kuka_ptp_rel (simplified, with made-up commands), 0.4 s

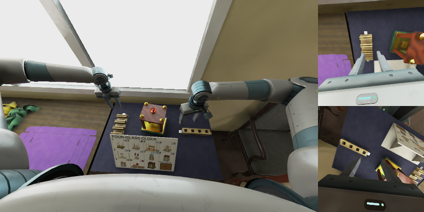R joints 78 39 -97 128 -107 85 73, 446 -148 1054, 0 0 -100, -31 95 0, 80. L joints 96 54 -122 111 83 -64 -116, 536 331 1034, -1 0 -100, 10 -99 0, 46. Torso joints 920. Base. Camera 129 6 1635, 58 4 -81, 7 -100 0

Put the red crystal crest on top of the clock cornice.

END
